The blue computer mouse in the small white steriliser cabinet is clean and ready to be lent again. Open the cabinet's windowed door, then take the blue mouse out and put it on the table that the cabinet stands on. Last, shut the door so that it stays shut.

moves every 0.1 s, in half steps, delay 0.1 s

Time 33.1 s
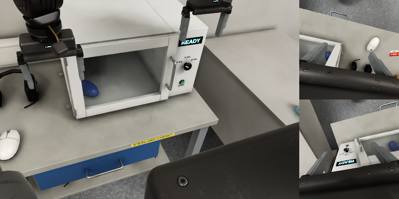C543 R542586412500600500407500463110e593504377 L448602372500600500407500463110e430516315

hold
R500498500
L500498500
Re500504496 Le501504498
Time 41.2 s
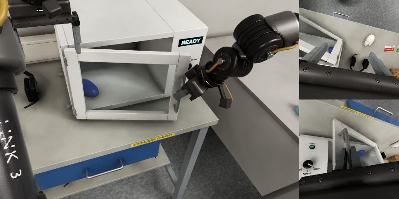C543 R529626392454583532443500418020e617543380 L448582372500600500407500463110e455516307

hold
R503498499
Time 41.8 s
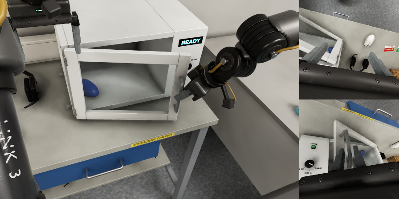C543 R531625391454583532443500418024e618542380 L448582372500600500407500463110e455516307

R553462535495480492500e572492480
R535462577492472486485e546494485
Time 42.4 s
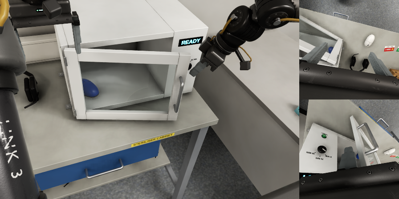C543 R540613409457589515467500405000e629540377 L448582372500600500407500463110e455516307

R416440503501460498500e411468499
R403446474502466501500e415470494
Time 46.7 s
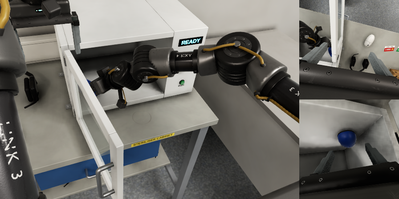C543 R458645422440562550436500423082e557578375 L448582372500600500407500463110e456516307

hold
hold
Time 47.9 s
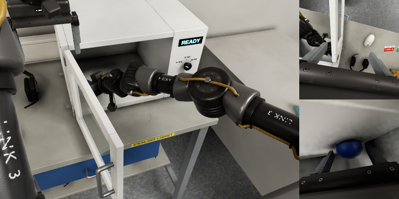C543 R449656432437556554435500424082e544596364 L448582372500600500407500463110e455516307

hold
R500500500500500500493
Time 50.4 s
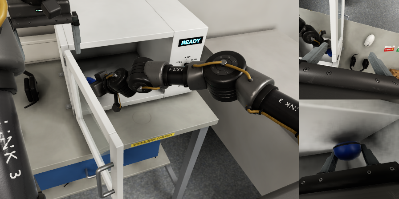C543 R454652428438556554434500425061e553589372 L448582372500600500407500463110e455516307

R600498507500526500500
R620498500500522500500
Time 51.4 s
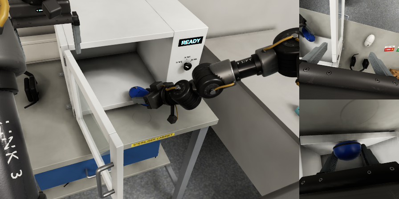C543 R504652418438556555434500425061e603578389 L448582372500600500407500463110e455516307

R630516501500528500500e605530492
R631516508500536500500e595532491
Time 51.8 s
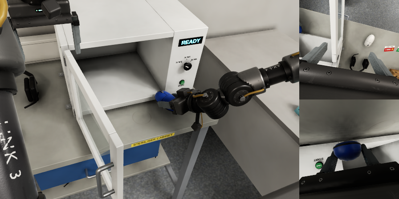C543 R529655418447556564423500436061e622582388 L448582372500600500407500463110e456516307

R616522515500540500500e552516485
R581532513500528500500e531518490
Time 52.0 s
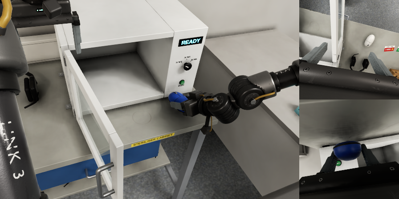C543 R541656419456556570415500447061e629583387 L448582372500600500407500463110e456516307

R542538513500514500500
R511534511
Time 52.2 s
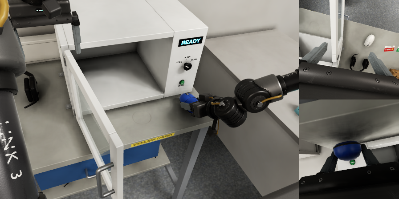C543 R550659420464556575410500456061e633585386 L448582372500600500407500463110e456516307

R502524507501502498524
hold
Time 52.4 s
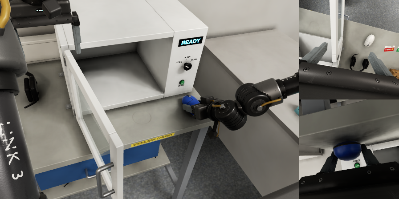C543 R552663421465556575409500458061e634587385 L448582372500600500407500463110e456517307

R498502499500500500500
hold
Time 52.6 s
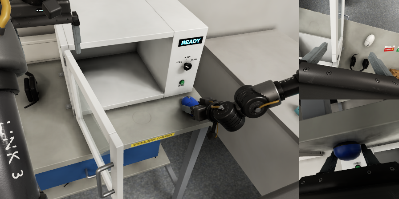C543 R552664422466556576409500459069e633588386 L448582372500600500407500463110e456517307

hold
hold
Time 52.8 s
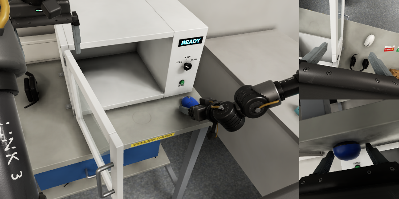C543 R552664422466556575409500458085e633588386 L448582372500600500407500463110e456517307

hold
hold
R502486494
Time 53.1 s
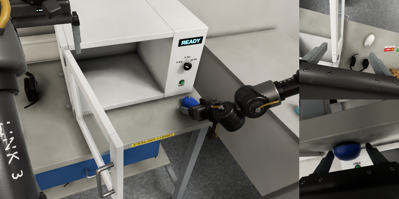C543 R552664422466556575409500458085e633588386 L448582372500600500407500463110e456517307

R503470491
R505442481e508466501
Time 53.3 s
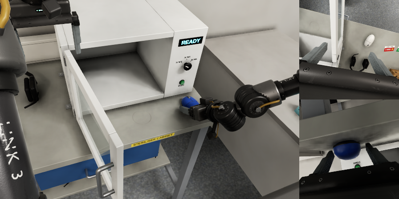C543 R552663421466556575409500458085e633588386 L448582372500600500407500463110e456517307

R502422471498496499494e502444501
R482408457496488499500e482424502
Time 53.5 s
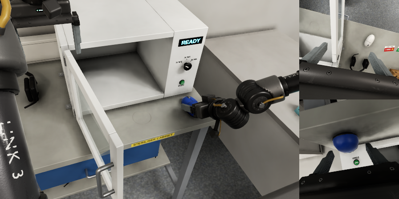C543 R552657419465556575409500458085e634585385 L448582372500600500407500463110e456517307

R457408448493478495493e466418505
R434414441492468493493e456412503
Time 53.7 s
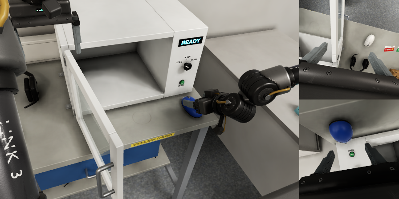C543 R550648415462557573411499454078e634579385 L448582372500600500407500463110e455516307

R420422438490462492493
R416426434488460491493
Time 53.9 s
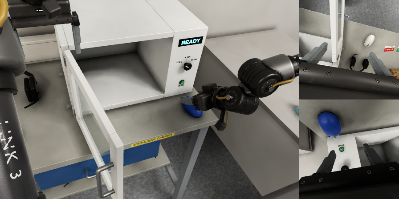C543 R544640409455560566417500444071e630571386 L448582372500600500407500463110e455516307

R414428434488460491493
R414428434491460490493
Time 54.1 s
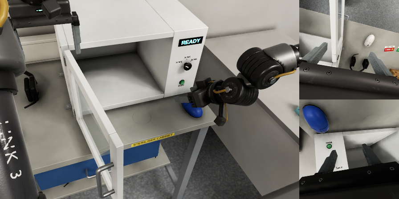C543 R536633403449564558425500433064e626564386 L448582372500600500407500463110e455517307

R416428434491460490493e454430487
R418428433492460488493
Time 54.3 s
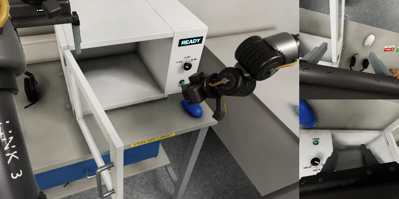C543 R529628398445566551432500426060e622558385 L448582372500600500407500463110e456516307

R418426433492460488493
R418426433493460489493
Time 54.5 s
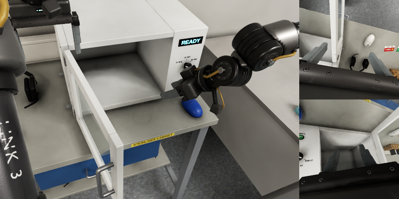C543 R520619390441570539445501416050e617550383 L448582372500600500407500463110e456517307

R417426435493460489493
R417428435493460489493
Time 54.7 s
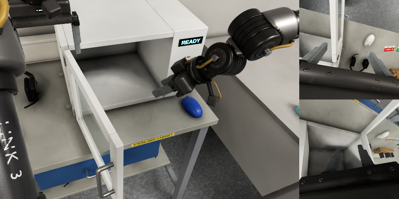C543 R514614386439573532454501411046e612545382 L448582372500600500407500463110e456517307

R418430433494462487493e433448473
R418432433496466488493e425446466
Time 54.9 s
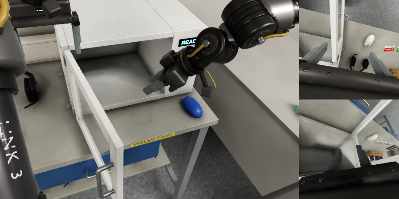C543 R504606378439576520469500405036e606541380 L448582372500600500407500463110e456517307

R419434431497468486493e417446460
R417438431497474486493e410452456
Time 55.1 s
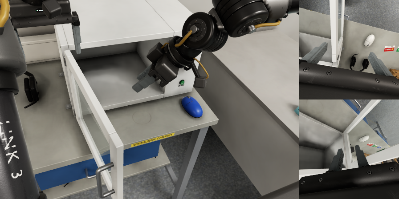C543 R496599371440579512480500402029e599535377 L448582372500600500407500463110e456517307

R415444430499480485493e401452446
R413452429499488485493e394456435
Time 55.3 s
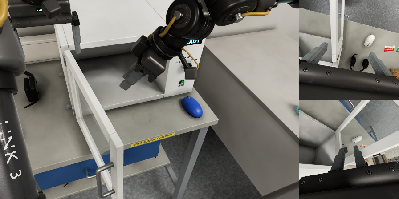C543 R488593365444582506488500401022e591531373 L448582372500600500407500463110e455516307

R414460427498496482493e387460424
R419480421498502478493e381470413
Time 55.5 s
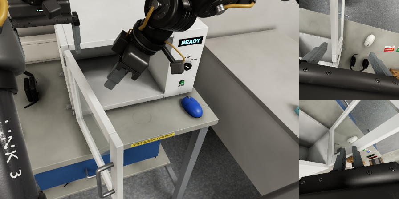C543 R480589358448585504492500400015e581526366 L448582372500600500407500463110e455516307

R428506418497506473494e375484405
R454548423497508467496
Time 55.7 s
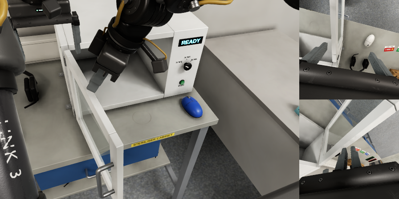C543 R472587350455589504491500400007e569523358 L448582372500600500407500463110e455516307

R483576438495510466497
R519572484496514475500
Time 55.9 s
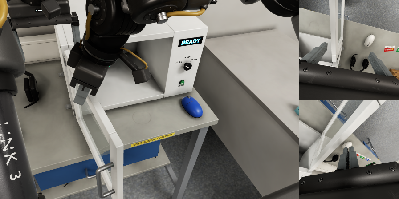C543 R468592343466594504488500401000e558523349 L448582371500600500407500463110e456517307

R544546531499522487500
R554518571499528497500
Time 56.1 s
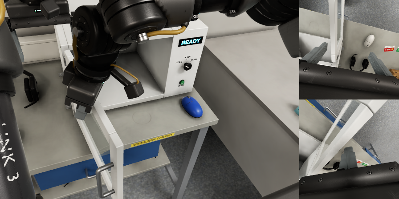C543 R470599342473596505483500401000e551526346 L447582371500600500407500463110e456517307

R551510587501534503500
R535510601500538504500e538506540
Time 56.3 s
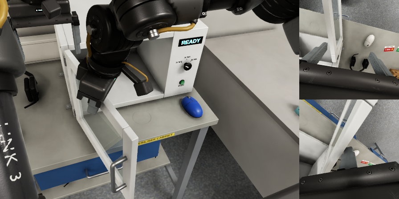C543 R476599348474596507474500404000e554526350 L448582371500600500407500463110e456516307

R521512604502540505500
R514512606502540505500
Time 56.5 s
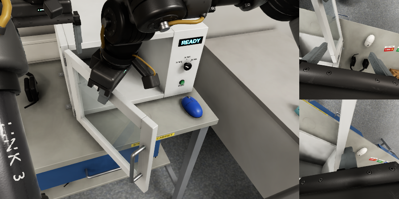C543 R479599357474596511461500408000e558526354 L448582371500600500407500463110e455516307

R510512606504540508500
R509512608505540508500
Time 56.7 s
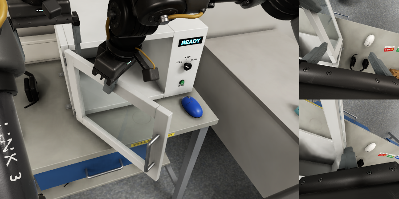C543 R481599366474595515450500414000e560527356 L448582371500600500407500463110e455516307

R507512607505538508500
R502512603506532507500 L496504505
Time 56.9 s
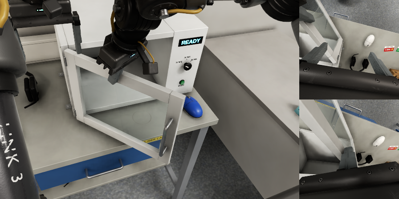C543 R482599375474594520439500421000e562528358 L448582371500600500407500463110e455516307

R507502595506528507500e505510510
R513498580508522507500
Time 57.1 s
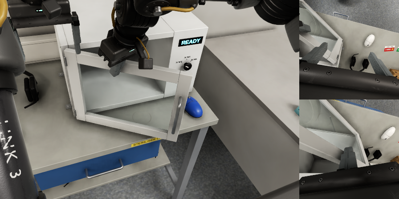C543 R482601385475594524431500428000e561531360 L447582372500600500407500463110e455517307

R516494572508516507500
R514496567507512505500
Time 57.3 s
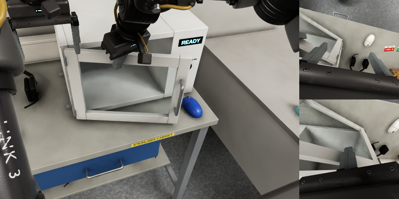C543 R483601393474592528426500433000e562531361 L448582372500600500407500463110e455517307

R509500563505508504500
R506502553
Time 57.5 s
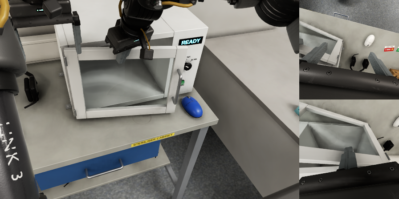C543 R485600399474592531423500436000e562533362 L448582371500600500407500463110e456516307

R507500545503502503500
R505498532503500503500
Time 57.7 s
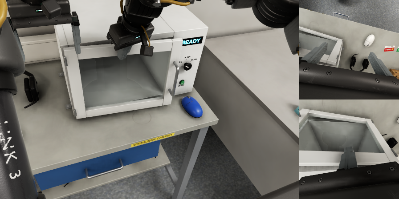C543 R485601404474591532423500436000e563534363 L448582372500600500407500463110e455517307

R504498518
R501500509
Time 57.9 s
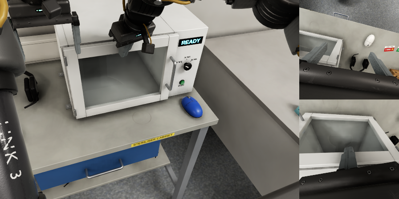C543 R486601407473590533423500437000e563535364 L448582372500600500407500463110e455517307

hold
hold
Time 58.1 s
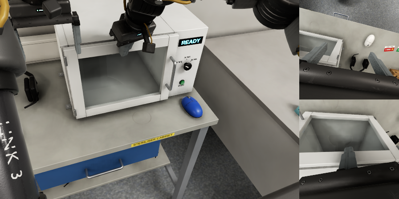C543 R486601408473590533423500436000e563535364 L448582372500600500407500463110e456517307

R501500503
hold
R501498496500500500510
R507496488
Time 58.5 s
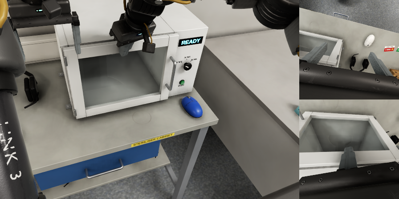C543 R486601408473590533423500436000e563535364 L448582371500600500407500463110e456517307

R514490467502500501538
R523482444e533468497
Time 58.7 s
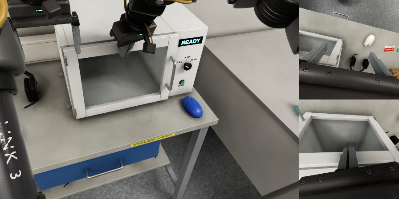C543 R487600406473590533423500437010e564535364 L448582372500600500407500463110e456517307

R527476427500500500540e537460492
R531474422500500500534
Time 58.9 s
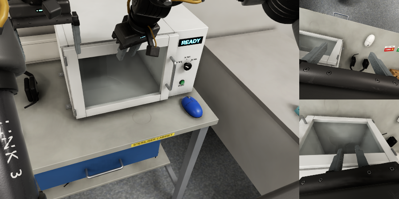C543 R489598401472590534423500436039e567532365 L448582372500600500407500463110e456517307

R528478431498500499529
R520484452
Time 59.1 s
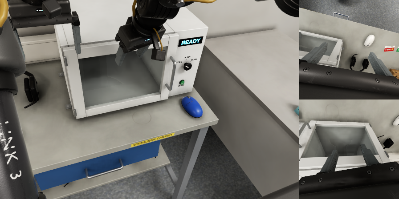C543 R492596393472590534423500437068e571528364 L448582371500600500407500463110e455516307

R512492473
hold
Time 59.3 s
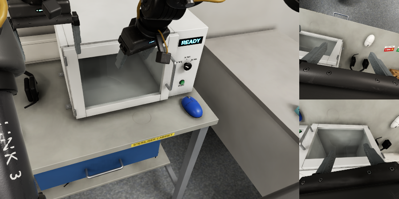C543 R494594389472590533423500437075e573526363 L448582371500600500407500463110e455516307

hold
hold
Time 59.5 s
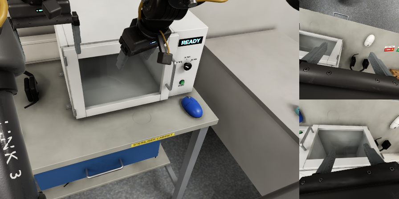C543 R494594388472590533423500437075e574525363 L448582372500600500407500463110e455516307

hold
hold
